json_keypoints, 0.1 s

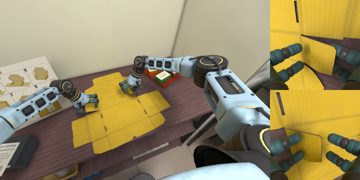R 568 -192 36, 1 40 -92, 2 92 40, 41, tips 19 -29 113, 19 28 112, -19 28 112, -19 -29 113. L 569 36 12, 0 -34 -94, 0 94 -34, 39, tips 19 28 112, 19 -28 112, -19 -28 112, -19 28 112. Base. Camera 127 -34 573, 61 -28 -74, -42 -91 0
{"right": {"points": [566.8, -239.7, 146.0, 567.7, -219.3, 23.9, 569.0, -163.7, 48.3], "thumb": [18.6, -29.1, 113.2], "index": [18.6, 27.9, 112.2], "middle": [-18.6, 27.7, 111.9], "ring": [-18.6, -28.6, 112.8]}, "left": {"points": [569.1, 76.6, 124.9, 568.9, 64.2, 1.9, 568.8, 8.3, 21.9], "thumb": [18.6, 27.7, 112.0], "index": [18.6, -27.8, 112.4], "middle": [-18.6, -27.8, 112.4], "ring": [-18.6, 28.1, 112.3]}, "base": [0.0, 0.0, 0.000]}

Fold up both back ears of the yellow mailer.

{"right": {"points": [569.7, -239.3, 150.8, 569.9, -209.4, 30.8, 569.5, -156.2, 59.2], "thumb": [18.6, -29.0, 113.2], "index": [18.6, 28.6, 112.2], "middle": [-18.6, 28.7, 112.0], "ring": [-18.6, -28.6, 112.5]}, "left": {"points": [568.8, 52.3, 152.4, 569.0, 39.4, 29.4, 568.8, -16.7, 49.8], "thumb": [18.6, 28.3, 112.5], "index": [18.6, -28.1, 112.5], "middle": [-18.6, -28.1, 112.5], "ring": [-18.6, 28.7, 112.5]}}
